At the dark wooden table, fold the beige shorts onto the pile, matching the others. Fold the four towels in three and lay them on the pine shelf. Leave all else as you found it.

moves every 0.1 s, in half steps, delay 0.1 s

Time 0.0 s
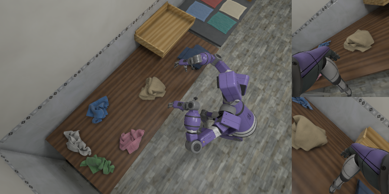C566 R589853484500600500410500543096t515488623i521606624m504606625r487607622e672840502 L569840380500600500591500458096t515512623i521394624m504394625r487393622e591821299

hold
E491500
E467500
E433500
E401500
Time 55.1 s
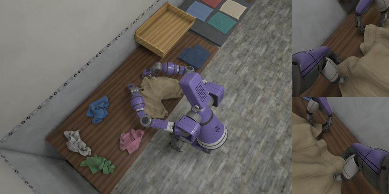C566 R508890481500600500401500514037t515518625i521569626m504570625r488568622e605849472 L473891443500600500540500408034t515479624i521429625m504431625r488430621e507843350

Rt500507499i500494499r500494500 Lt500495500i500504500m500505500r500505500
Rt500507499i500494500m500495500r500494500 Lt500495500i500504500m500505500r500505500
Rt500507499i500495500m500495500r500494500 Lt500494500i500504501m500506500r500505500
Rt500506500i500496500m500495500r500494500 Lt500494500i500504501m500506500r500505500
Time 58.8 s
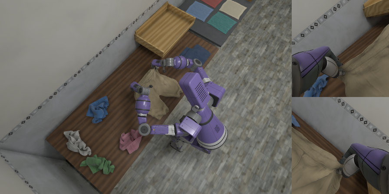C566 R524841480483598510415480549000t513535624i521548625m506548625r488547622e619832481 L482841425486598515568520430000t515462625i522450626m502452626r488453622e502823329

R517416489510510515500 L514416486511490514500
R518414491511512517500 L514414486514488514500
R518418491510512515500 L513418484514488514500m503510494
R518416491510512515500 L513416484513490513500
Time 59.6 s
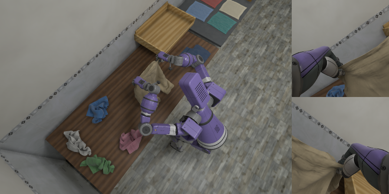C566 R529806477464589528430454555000t513535624i521548625m505548625r488547622e618819481 L485806421464589529570546445000t516462625i522450626m504452626r488453622e503811329

R495420507511500514500 L491420505512500516500
R495418507512500516500 L492416503512500516500
R493420508512500516500 L492420503512500516500
R493420508512500516500 L491422505512500516500
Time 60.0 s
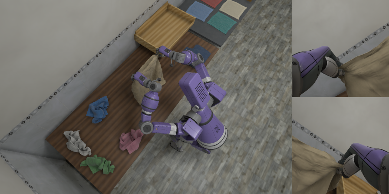C566 R527788479454581536436442550000t513535624i521548625m505548625r488547622e616812480 L483788422454581536564559450000t516462625i522450626m504452626r488453622e504805331

R495424507512500516500 L492426503511500514500
R498454504 L496452501507500509500
R501486502
hold
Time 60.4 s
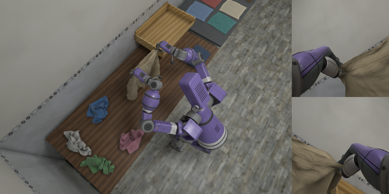C566 R526775480448575541441434546000t513535624i521548625m505548625r488547622e615806478 L482775423448574542559567454000t516462625i522450626m504452626r488453622e506801333

hold
hold
hold
hold
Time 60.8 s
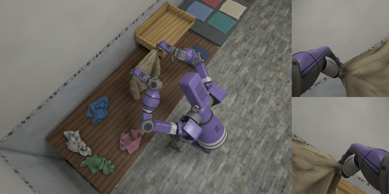C566 R526775480448575541441433546000t513535624i521548625m505548625r488547622e615806478 L482775423447574542558567454000t516462625i522450626m504452626r488453622e506801333

hold
hold
hold
hold
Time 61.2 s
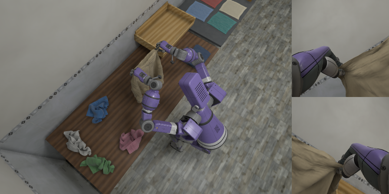C566 R526775480448575541441433546000t513535624i521548625m505548625r488547622e615806478 L482775423447574542558567454000t516462625i522450626m504452626r488453622e506801333

hold
hold
hold
hold
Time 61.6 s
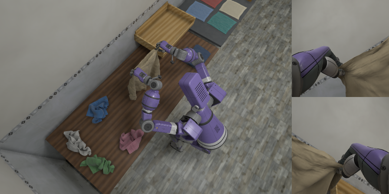C566 R526775480448575541441433546000t513535624i521548625m505548625r488547622e615806478 L482775423447574542558567454000t516462625i522450626m504452626r488453622e506801333

hold
hold
hold
hold
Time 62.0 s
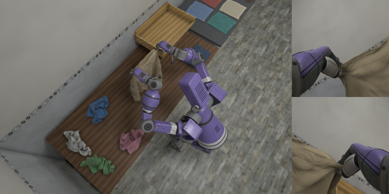C566 R526775480448575541441433546000t513535624i521548625m505548625r488547622e615806478 L482775423447574542558567454000t516462625i522450626m504452626r488453622e506801333

hold
hold
hold
hold
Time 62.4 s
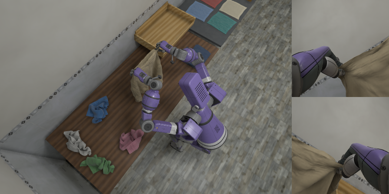C566 R526775480448575541441433546000t513535624i521548625m505548625r488547622e615806478 L482775423447574542558567454000t516462625i522450626m504452626r488453622e506801333

hold
hold
hold
hold
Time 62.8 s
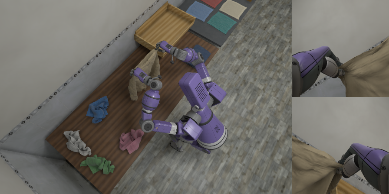C566 R526775480448575541441433546000t513535624i521548625m505548625r488547622e615806478 L482775423447574542558567454000t516462625i522450626m504452626r488453622e506801333

hold
hold
hold
hold
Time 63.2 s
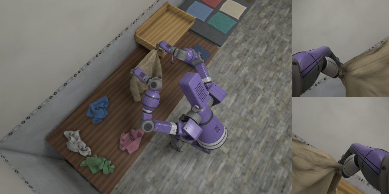C566 R526775480448575541441433546000t513535624i521548625m505548625r488547622e615806478 L482775423447574542558567454000t516462625i522450626m504452626r488453622e506801333

hold
hold
B497500500
B486499501
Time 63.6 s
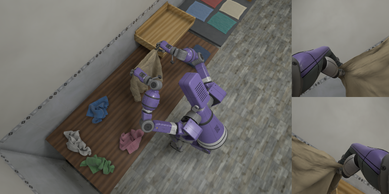C566 R526775480448575541441433546000t513535624i521548625m505548625r488547622e615806478 L482775423447574542558567454000t516462625i522450626m504452626r488453622e506801333

B471499503
B459499504
B457499503
B464499503
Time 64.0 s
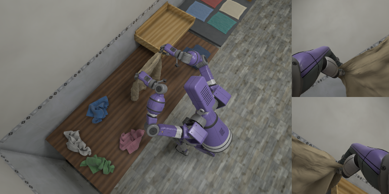C566 R536775471447575541441433545000t513535624i521548625m505548625r488547622e622806471 L492775414447574541559567455000t516462625i522450626m504451626r488453622e515801326

B479499502
hold
hold
hold
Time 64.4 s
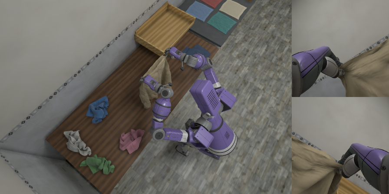C566 R542775466447574541441433545000t513535624i521548625m505548625r488547622e631806465 L499775408447574541559567455000t516462625i522450626m504452626r488453622e523801319

hold
hold
hold
hold
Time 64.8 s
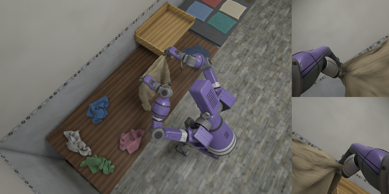C566 R542775466447575541441433545000t513535624i521548625m505548625r488547622e630806465 L498775409447574541559567455000t516462625i522450626m504451626r488453622e523801319

R500500500 L500500500
hold
hold
hold
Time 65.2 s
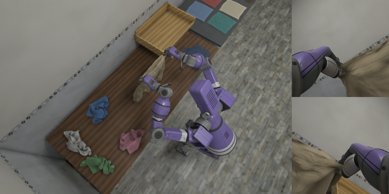C566 R542775466447575541441433545000t513535624i521548625m505548625r488547622e630806465 L498775409447574541559567455000t516462625i522450626m504451626r488453622e523801319

hold
hold
hold
hold
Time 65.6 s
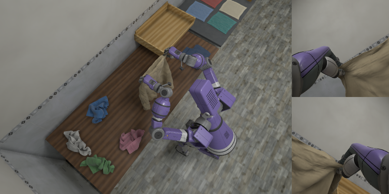C566 R542775466447575541441433545000t513535624i521548625m505548625r488547622e630806465 L498775409447574541559567455000t516462625i522450626m504452626r488453622e523801319

hold
hold
hold
hold
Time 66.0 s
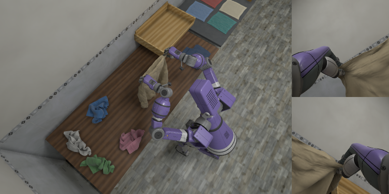C566 R542775466447575540441434545000t513535624i521548625m505548625r488547622e630806465 L498775409447574541559567455000t516462625i522450626m504451626r488453622e523801319

hold
hold
hold
hold
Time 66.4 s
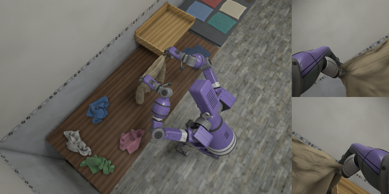C566 R542775466447575541441433545000t513535624i521548625m505548625r488547622e630806465 L498775409447574541559567455000t516462625i522450626m504451626r488453622e523801319

hold
hold
hold
hold
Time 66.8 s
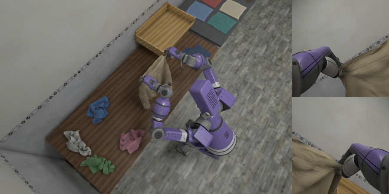C566 R542775466447575541441433545000t513535624i521548625m505548625r488547622e630806465 L498775409447574541559567455000t516462625i522450626m504452626r488453622e523801319

hold
hold
hold
hold
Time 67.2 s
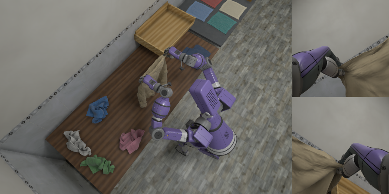C566 R542775466447575541441433545000t513535624i521548625m505548625r488547622e630806465 L498775409447574541559567455000t516462625i522450626m504451626r488453622e523801319

hold
hold
hold
hold
